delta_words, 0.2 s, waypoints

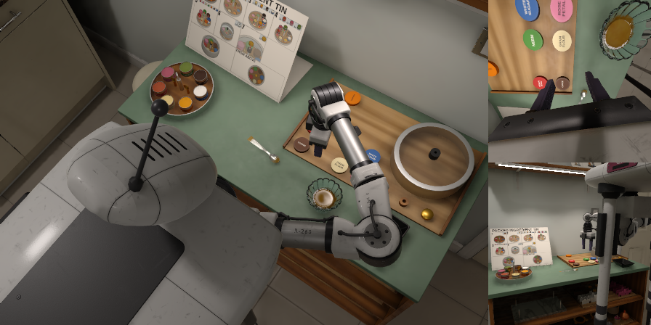R 114 1177 633, 0 100 0, -34 0 -94, 59. Base. Camera 1312, -8 89 44, 100 9 0

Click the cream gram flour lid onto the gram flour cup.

R right 41 down 33 near 9 tipright 1 B500500500
